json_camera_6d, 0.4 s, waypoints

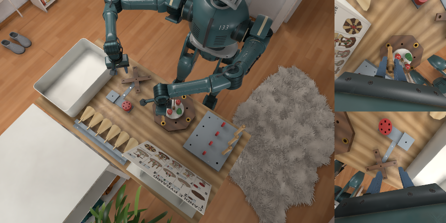R -247 -215 1225, 1 35 94, -99 14 -4, 46. L -23 -3 1140, 1 36 93, 10 -93 36, 19. Base. Camera 2078, -1 -35 -94
{"right": {"position": [-0.247, -0.215, 1.225], "rotation": [0.147, 0.926, -0.348, -0.989, 0.141, -0.041], "gripper": 0.046}, "left": {"position": [-0.023, -0.003, 1.140], "rotation": [-0.995, -0.089, 0.047, 0.099, -0.929, 0.356], "gripper": 0.019}, "base": [0.000, 0.000, 0.000]}

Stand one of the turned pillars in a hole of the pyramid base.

{"right": {"position": [-0.247, -0.215, 1.225], "rotation": [0.147, 0.926, -0.348, -0.989, 0.141, -0.041], "gripper": 0.046}, "left": {"position": [-0.040, -0.052, 1.171], "rotation": [-0.995, -0.090, 0.045, 0.101, -0.930, 0.354], "gripper": 0.000}, "base": [0.000, 0.000, 0.000]}
